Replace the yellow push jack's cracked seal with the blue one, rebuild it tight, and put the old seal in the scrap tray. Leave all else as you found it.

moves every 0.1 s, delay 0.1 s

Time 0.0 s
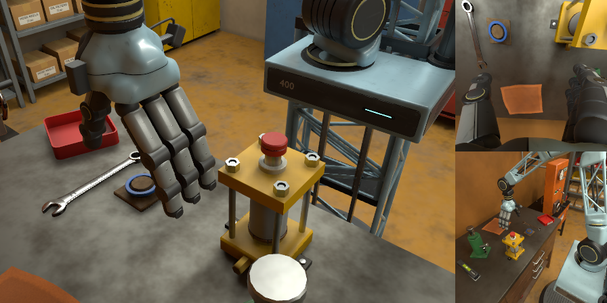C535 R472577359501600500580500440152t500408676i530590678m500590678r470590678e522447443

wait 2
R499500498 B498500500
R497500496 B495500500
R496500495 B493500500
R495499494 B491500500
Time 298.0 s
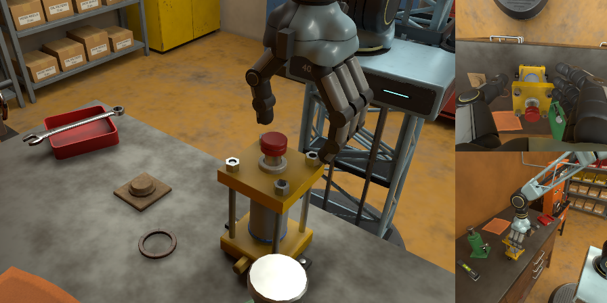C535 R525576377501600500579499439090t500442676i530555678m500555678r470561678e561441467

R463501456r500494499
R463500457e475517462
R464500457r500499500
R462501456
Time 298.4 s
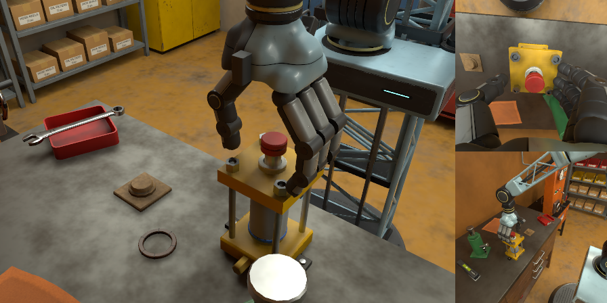C535 R512576360502600500579499439091t500442676i530557678m500556678r470559677e550447453

R467501459
R488501474r500500501
R511501492r500501500
R531499517
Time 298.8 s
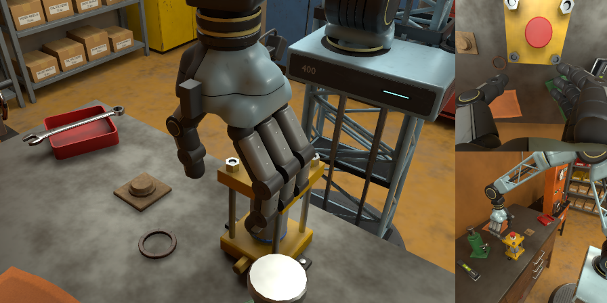C535 R503577347502600501579499438090t500442676i530556678m500556678r470555678e542454441

R537499536
R537500547
R539501546
R525500529
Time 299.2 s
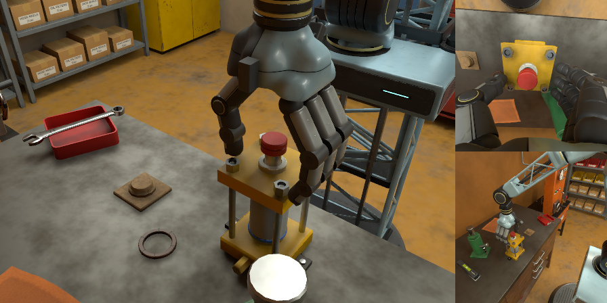C535 R517577361500600500579500438092t500441675i530555678m500555678r470556678e550447451

hold
hold
hold
R516499518
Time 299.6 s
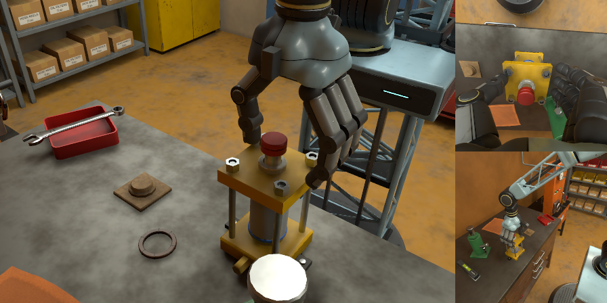C535 R521576366501600500579500438091t500441675i530555678m500555678r470556678e555444457

R527500536t500502501
R524500542t500505501
R505500528
R483501499t500501500
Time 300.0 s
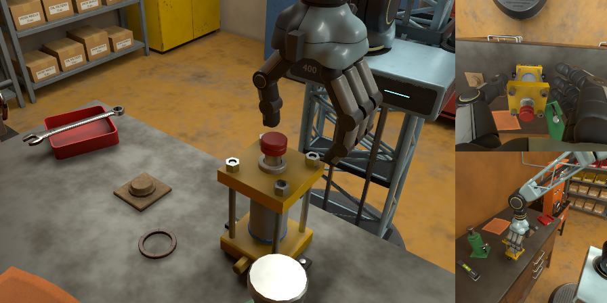C535 R529576378500600500579500438090t500442676i530555678m500555678r470556678e561441466

R472500474
R465500459r500496500
R463501457r500494500
R463500458m500495501r500498500
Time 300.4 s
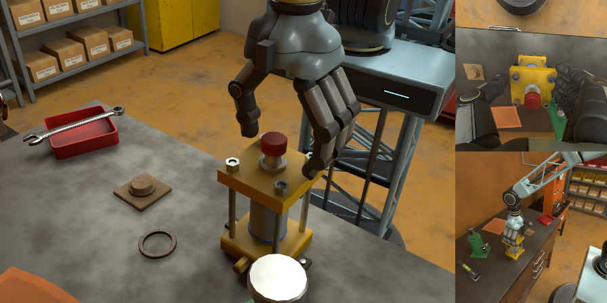C535 R518576368501600500579499439093t500443676i530555678m500559677r470556678e556444460

R464500456
R462502456
R468501460
R489501475
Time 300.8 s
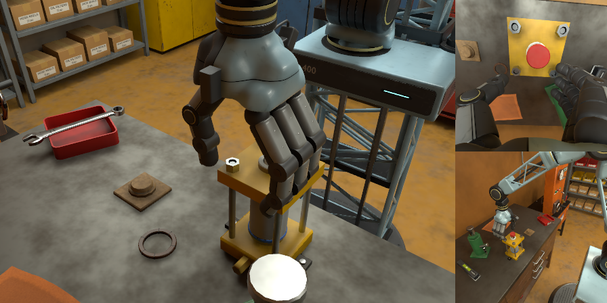C535 R505576351502600501579499439091t500443676i530559677m500557678r470556678e545451446

R511501493
R530499517
R537498536
R538499547
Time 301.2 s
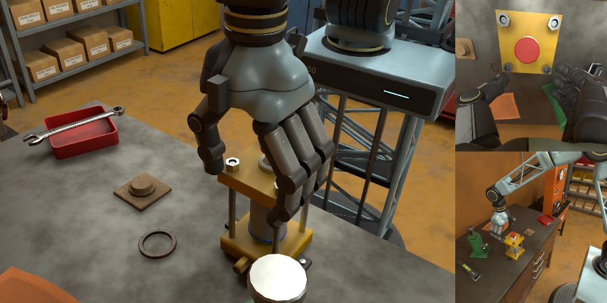C535 R510576351501600500579499438091t500441676i530555678m500556678r470556678e545452444

R541501549
R539501547
R534500546
R523501541
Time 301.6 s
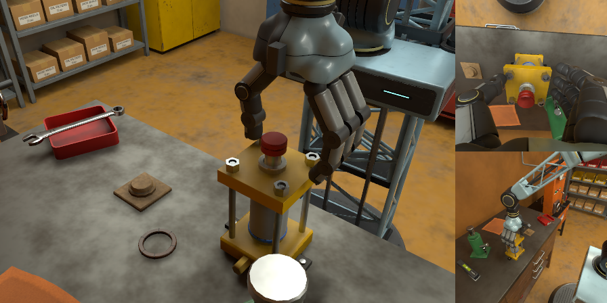C535 R524576371500600500579500439094t500438676i530555678m500555678r470556678e556444460

R505500527
R483500500
R471500474
R465500457
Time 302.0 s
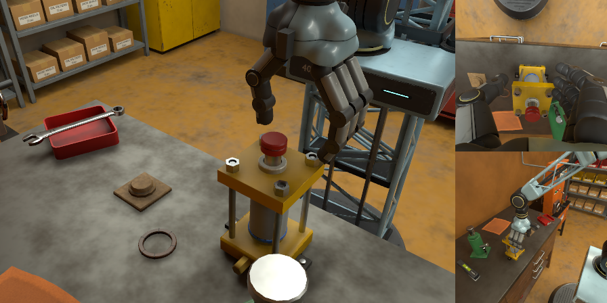C535 R525576377501600499579499439091t500442676i530555678m500555678r470561678e561441467

R463502456r500494501
R463501457m500495500r500498500
R464501457
R462501456
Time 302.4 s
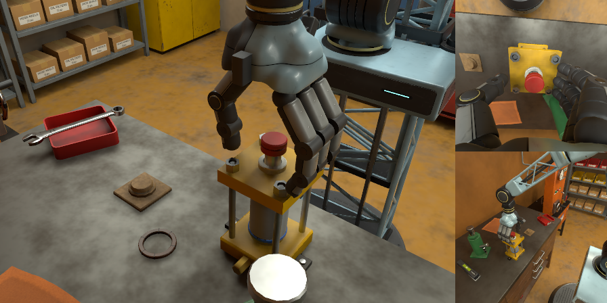C535 R512576360502600500579499439091t500442676i530557678m500556678r470558678e550447453

R467501460e481519466
R488501474
R511501492
R530499517
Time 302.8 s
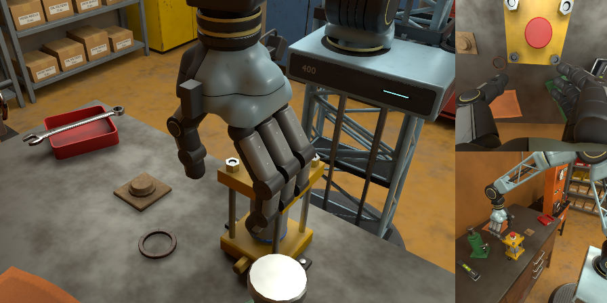C535 R503577347502600501579499438091t500442676i530556678m500556678r470555678e542454441

R536498537
R538499546
R542501548
R540500547
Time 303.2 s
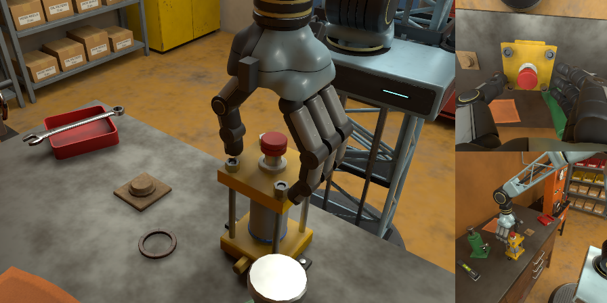C535 R517576361500600500579500438092t500441676i530555678m500556678r470555678e551447451

R534500546
R523501541t500505500
R504500527
R483500500t500501500
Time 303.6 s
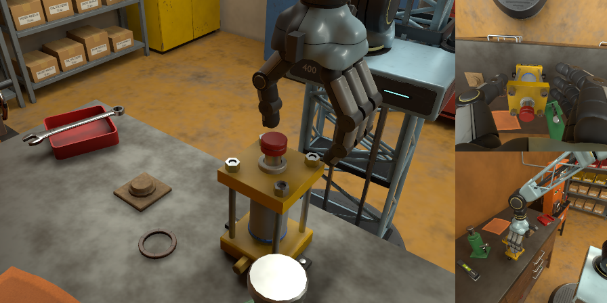C535 R529576378500600500579500438091t500442676i530555678m500556678r470555678e562441466

R471500474
R465501457
R463503455
R463501457
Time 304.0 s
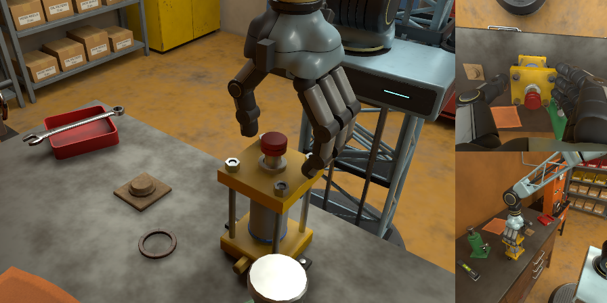C535 R518576368501600500579499439094t500442676i530555678m500559678r470556678e556443460

R463500456i500496501
R462502457
R468501459
R489501474
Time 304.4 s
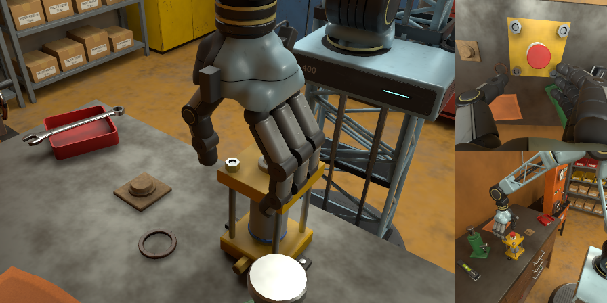C535 R505576351502600501579499439092t500442676i530560678m500557678r470555678e545451446

R511501492i500494500
R530499517
R537498537
R537499547
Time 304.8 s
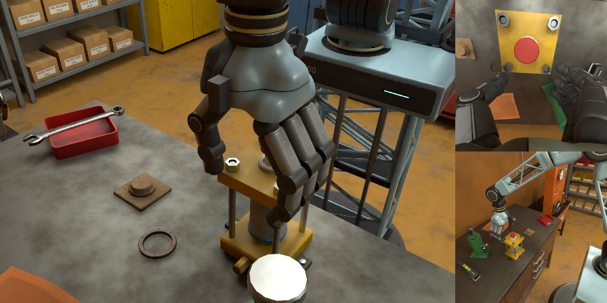C535 R510577351501600500579499438091t500441676i530555678m500556678r470555678e545452443

R542502550
R540500547t500503500
R536499544
R528493533
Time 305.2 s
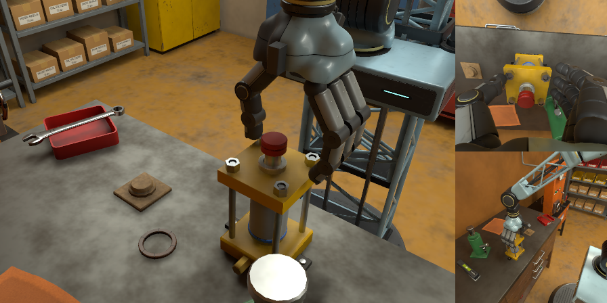C535 R524576371500600500579500439094t500438676i530555678m500556678r470555678e557444459

R514485516
R501479502t500501500
R496478496
R496480494
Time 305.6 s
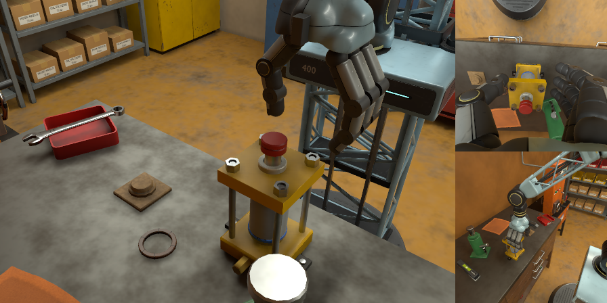C535 R530570377501600500579499438090t500442676i530555678m500555678r470555678e564440469

R496485495
R497492497
hold
hold
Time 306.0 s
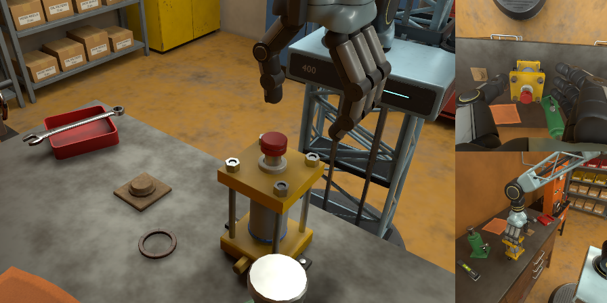C535 R528565375501600500579499438090t500442676i530555678m500555678r470555678e564440470

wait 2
R493498504500501500500t500504500i500496500m500497500r500496500
R484497509500502500500t500507500i500493500m500493500r500493500
R473498516500503500500t500510500i500490500m500490500r500490500
R465502521500503499500t500511500i500489500m500489500r500489500
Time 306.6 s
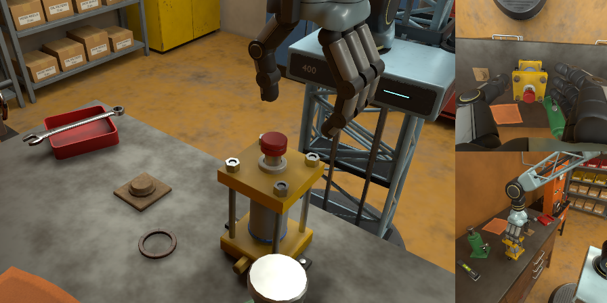C535 R526564376501600500578499437085t500445676i530552678m500553678r470552678e564440471

R458507525500503499500t500512500i500488500m500488500r500488500
R453512528500503500500t500512500i500488500m500488500r500488500
R452515529500503500500t500512500i500488500m500488500r500488500
R453515528500503500500t500512500i500489500m500488500r500488500
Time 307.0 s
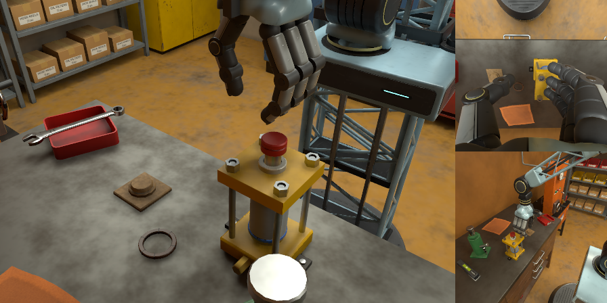C535 R509567386502600500575498434058t500458676i530538678m500539678r470539678e561440472

R453516527500503501500t500511500i500495500m500494500r500495500
R454517527500503501500t500505500i500495500m500495500r500495500
R454518528500503501500t500505500i500496500m500496500r500497500
R454518528500503501500t500506498i500496499m500495499r500496499
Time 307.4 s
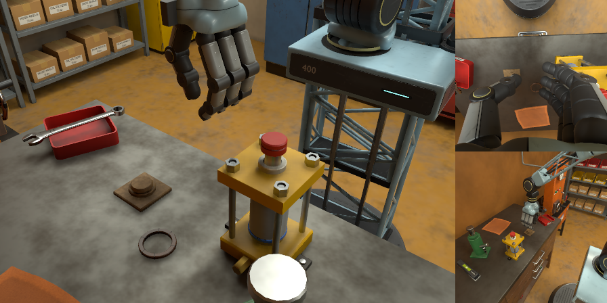C535 R490574397502600499572498431036t500470676i530529678m500529678r470529678e554442470

R454518528t500501500i500499500m500499500r500499500
R454519527500502500500t500504499i500498500m500498500r500498500
R454519528500503500500t500510497i500494499m500495499r500495499
R454520528500503500500t500501500i500499500m500499500r500499500
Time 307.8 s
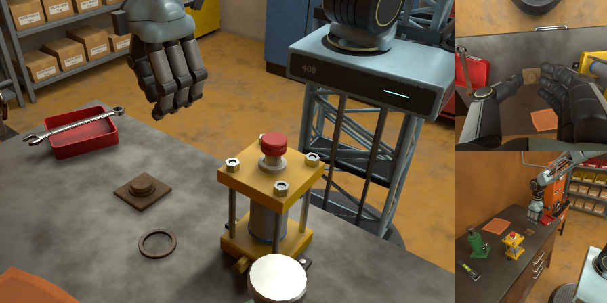C535 R471581408503600499570497429030t500473675i530526678m500526678r470526678e544445467

R455519527500503501500t500497501i500501500m500501500r500501500
R455520527500503501500i500503501
R455520527500503501500
R455520527500503501500t500498501
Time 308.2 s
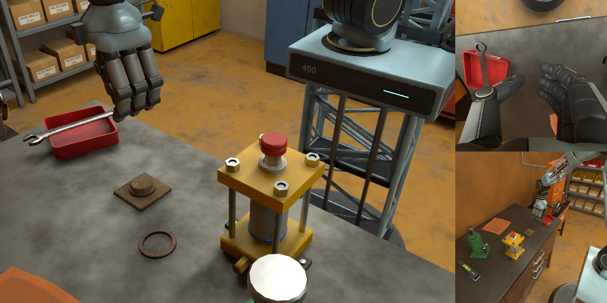C535 R452589419503600499567497425027t500474675i530524678m500524678r470525677e531449465

R455520527500503501500e467517496
R456520527500503500500e467518497
R460518523500503500500
R466515520500503501500
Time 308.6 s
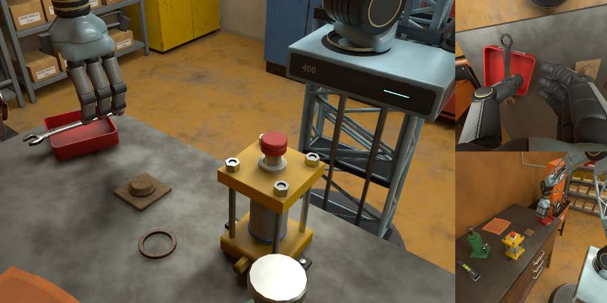C535 R434598430503600499563497423030t500472676i530525678m500525678r470525678e516456464

R477511514500502501500
R485507509500501501500
R492504505500501501500
R496501503
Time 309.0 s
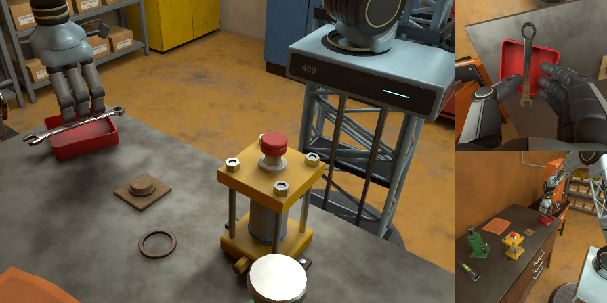C535 R423603436503600498561497421030t500472676i530525678m500525678r470525678e508462464

R499500501
hold
hold
hold
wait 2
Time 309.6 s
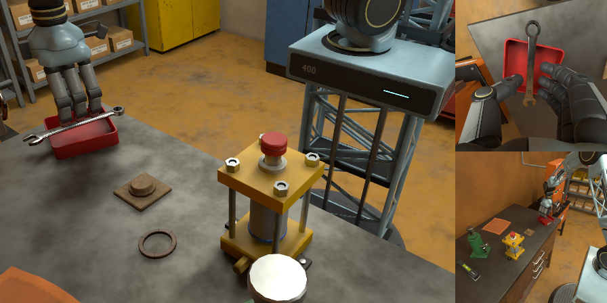C535 R422603437503600498561497421030t500472676i530525678m500525678r470525678e507462465

R500500500
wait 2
R500506500
R499512500
R499515500
R500513500
R501510500
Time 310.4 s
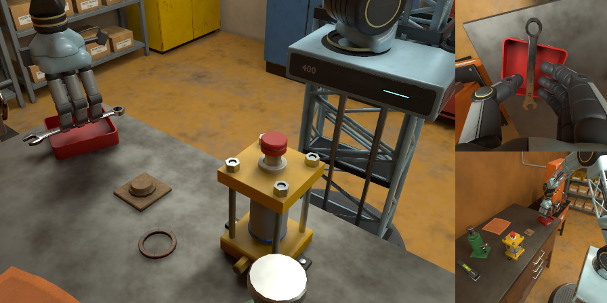C535 R422607437503600498561497421030t500472676i530525678m500525678r470525678e505464464

R500508500
R500506500
R500504500
hold
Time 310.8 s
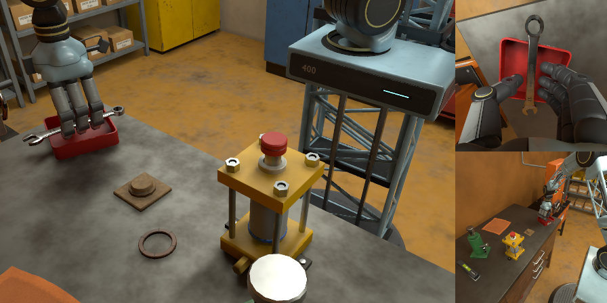C535 R422611437503600498561497421030t500472676i530525678m500525678r470525678e503465463

hold
Rt500502500i500498500m500499501r500500501
Rt500505500i500495500m500496501r500496501
Rt500505500i500495500m500495500
Rt500505500i500495500m500494500r500494500
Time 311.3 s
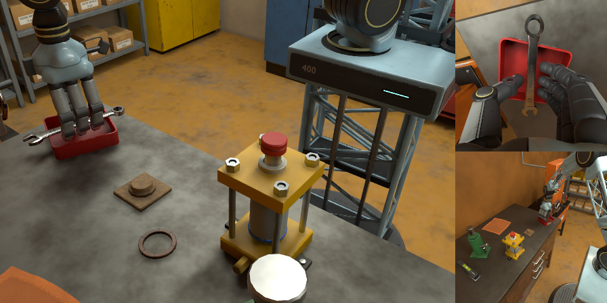C535 R422611437503600498561497421025t500475676i530522678m500523679r470524678e503465463

Rt500505500i500495500m500494500r500494500
Rt500505500i500495500m500494500r500494500
Rt500505500i500495500m500494500r500494500
Rt500501499i500499499m500498499r500499499
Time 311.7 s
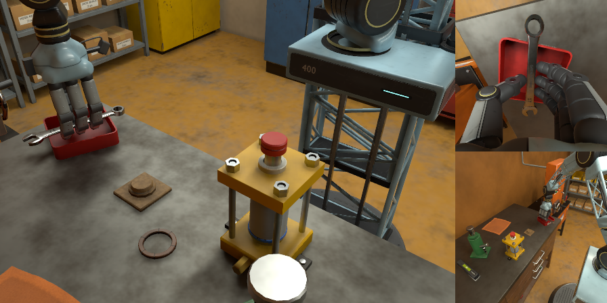C535 R422611437503600498561497421015t500479676i530517678m500517679r470518679e503465463

Rt500509496i500496498m500495498r500495498
Rt500518492i500491496m500490496r500491496
Rt500525489i500488496m500487495r500487495
Rt500523489
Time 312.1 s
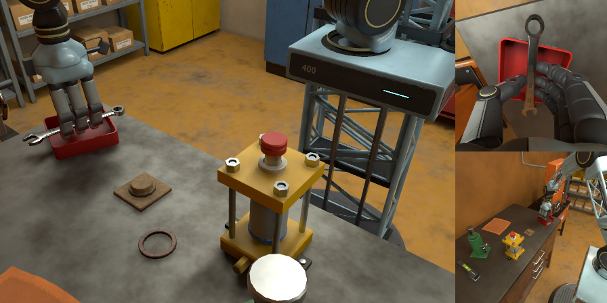C535 R422611437503600498561497421013t500480675i530516678m500516678r470516678e503465463

Ri500488496
Rt500522490i500488495m500486494
hold
hold
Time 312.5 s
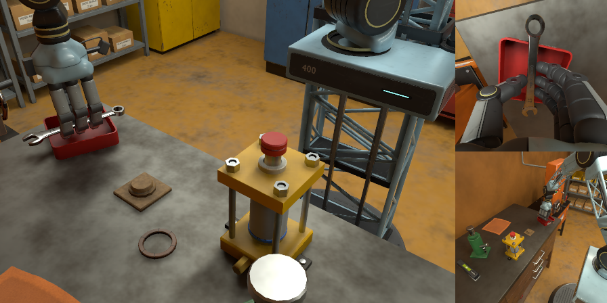C535 R422611437503600498561497421012t500481675i530516678m500516678r470516678e503465463

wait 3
R500498500
R500496500
R500494500
R501492500
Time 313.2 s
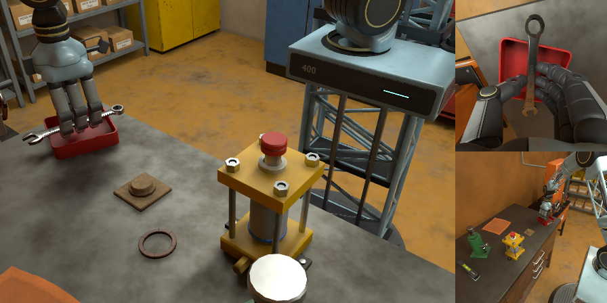C535 R422610437503600498561497421012t500481675i530516678m500516678r470516678e503465463

R501491500
R500490500
R500493500
hold
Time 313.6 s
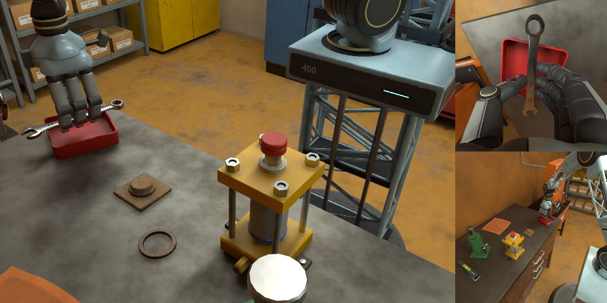C535 R422607437503600498561497421012t500481675i530516678m500516678r470516678e505464464

R500499500
hold
R500498500500499500500
R501492499500498500500
R503486497500495500500
R508485490500486500500
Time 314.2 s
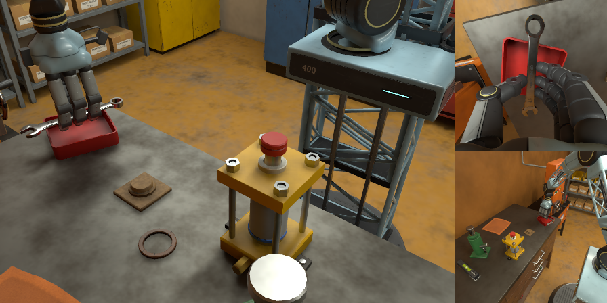C535 R422606437503600498562497421012t500481675i530516678m500516678r470516678e506463464

R514488483499477499500
R522489472499470499500
R528486465499467499500
R534484459500466499500
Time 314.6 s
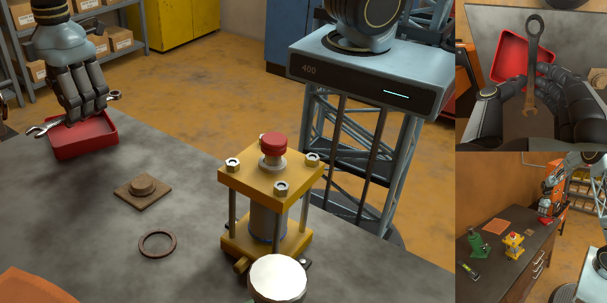C535 R427600431504600498581496442012t500481675i530516678m500516678r470516678e510460466

R534483458500466499500e517491494
R535484457499467499500e517492493
R535484457499467499500
R535483457500467499500
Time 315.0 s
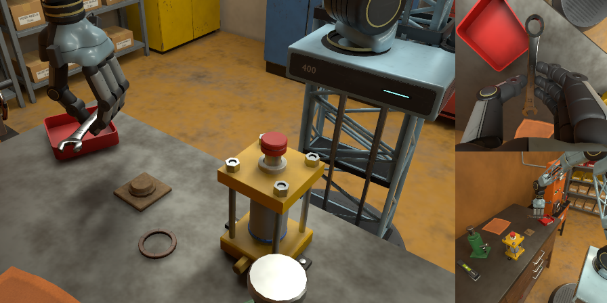C535 R441594414505600500599495487012t500481675i530516678m500516678r470516678e516456464

R535483457500468499500
R535484456500468498500
R535484457500467498500
R533484458500466499500
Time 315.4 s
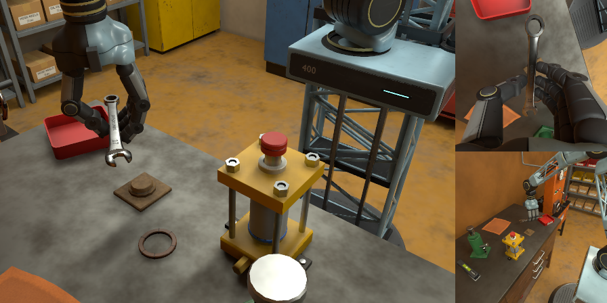C535 R456587396506600503594493533012t500481675i530516678m500516678r470516678e521454461

R532485461499467499500
R524488471500473499500
R516493481500480499500e491504504
R511495486500483499500e479507514
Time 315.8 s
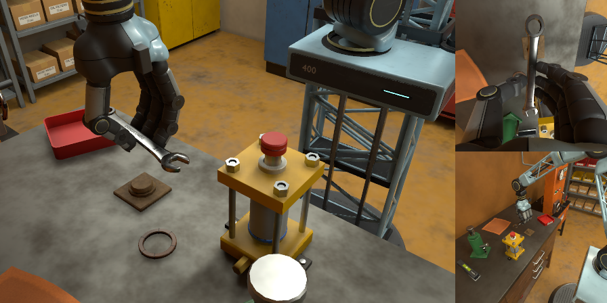C535 R468581381505600505570492571012t500481675i530516678m500516678r470516678e524454458

R509496489499485499500e473509518
R508496490499487499500e473510517
R507497493500491500500e479509513
R506498495e487506508
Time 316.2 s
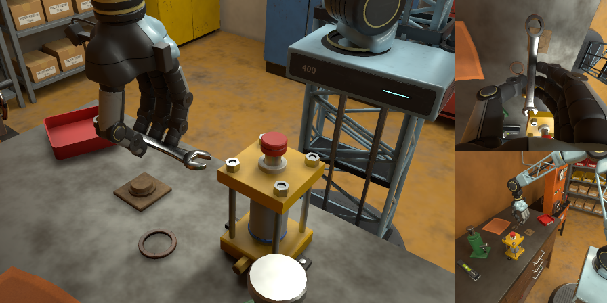C535 R472579376505600506553492585012t500481675i530516678m500516678r470516678e514457464

R506499497e493503504
R505500498e494502504
R503500499e494503504
Re493504504
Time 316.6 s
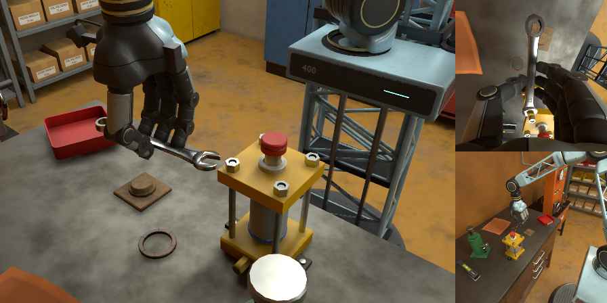C535 R475579374504600507550492586012t500481675i530516678m500516678r470516678e510459466

hold
R500500500e493504505
hold
hold
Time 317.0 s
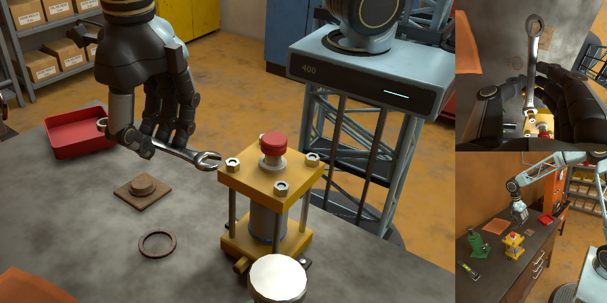C535 R475579374504600507550492586012t500481675i530516678m500516678r470516678e508461468

hold
hold
hold
R504499499
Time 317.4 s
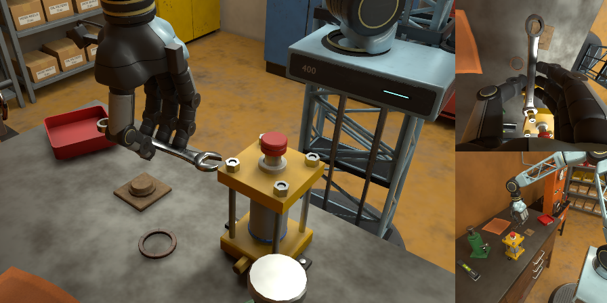C535 R475579374504600507550492586012t500481675i530516678m500516678r470516678e507461468

R509499498
R509499498
R506500498
R505500498
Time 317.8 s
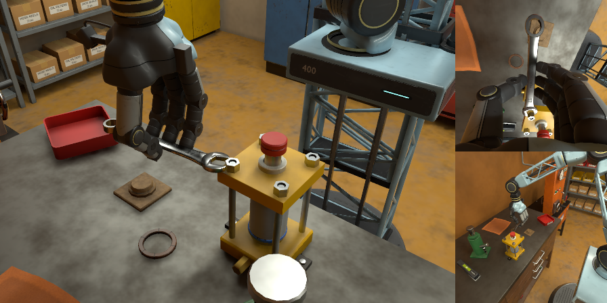C535 R478579373504600507550492586012t500481675i530516678m500516678r470516678e508461468

R505500498
R504499498
hold
hold
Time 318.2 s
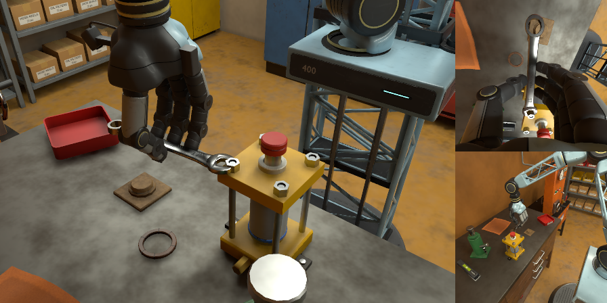C535 R479579373504600507550492586012t500481675i530516678m500516678r470516678e509460468

hold
R504499499
R508499498
R510499498
R509500499500502500500
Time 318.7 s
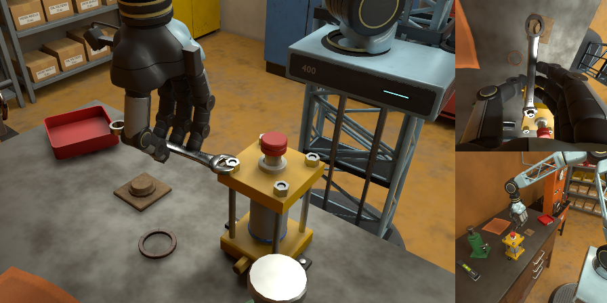C535 R481579372505600507550492586012t500481675i530516678m500516678r470516678e509460467

R508500506500510500500
R511499512500519500500
R514498514500524500500t500521491r500487495
R515499514500524499500
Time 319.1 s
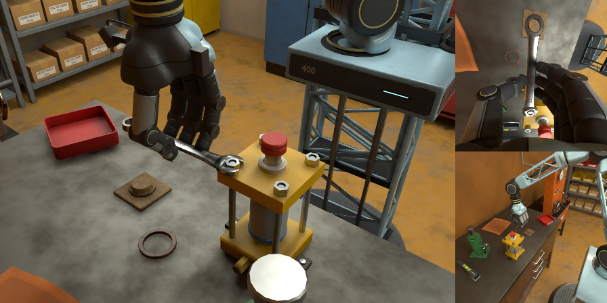C535 R484579374505600506561492579012t500481675i530516678m500516678r470516678e513457468

R515500512500523499500
R516500511500521500500
R516499509500519500500
R515499507500518500500
